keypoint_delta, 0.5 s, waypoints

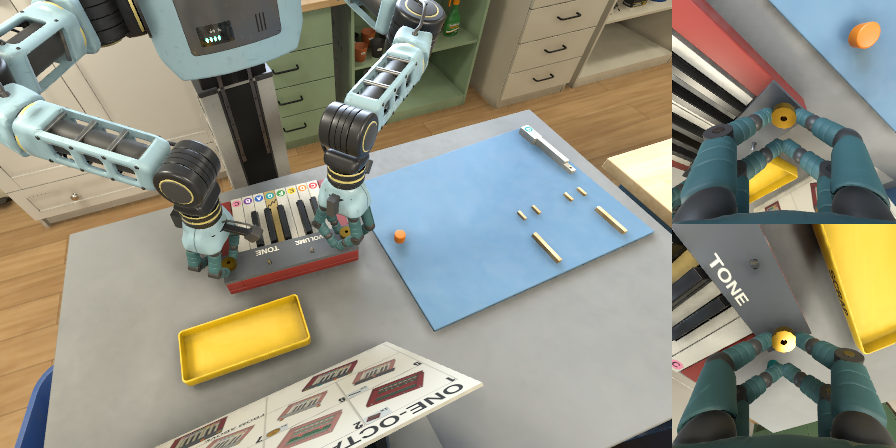R -235 561 365, -11 99 3, -21 0 -98, 18, tips 19 -17 130, 19 17 131, -19 4 127, -19 -7 127. L -15 560 407, -8 99 -14, 87 0 -49, 18, tips 18 17 131, 19 -17 131, -19 -6 127, -19 5 127. Base. Camera 630, -4 79 62, 100 5 0

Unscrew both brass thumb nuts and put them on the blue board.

R501496495482501453534501496t500516494i500474488m500486492r500514492 L498497500527499532554499470t500483493i500527487m500514492r500486492
